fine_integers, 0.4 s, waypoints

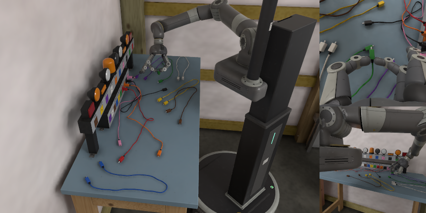R 594 167 903, -44 38 -82, 47 87 15, 7, tips 0 -17 158, 30 99 175, 0 13 159, -30 104 173. Base. Camera -620 1118 1778, 63 -50 -60, -62 -78 0
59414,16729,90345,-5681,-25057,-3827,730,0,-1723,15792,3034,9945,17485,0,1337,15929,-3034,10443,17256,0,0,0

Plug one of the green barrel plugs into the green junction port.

58710,18045,91870,-11578,-23543,-5812,0,0,-1022,15391,3034,9924,17498,0,336,15530,-3034,10840,16959,18,1,8
